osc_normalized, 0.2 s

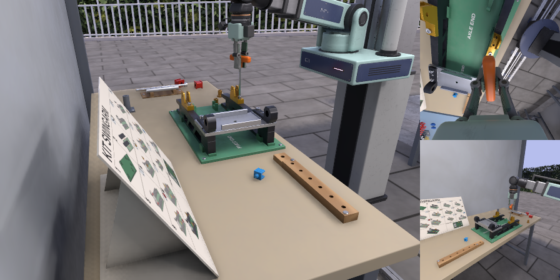R 566 128 1014, 0 1 -100, -92 -38 0, 16. Base. Camera 1015 1127 1237, -28 -86 -43, -95 33 -3

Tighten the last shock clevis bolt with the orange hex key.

[0.000, 0.000, 0.000, 0.001, -0.001, 0.637, 0.99, 0.000, 0.000, 0.000]
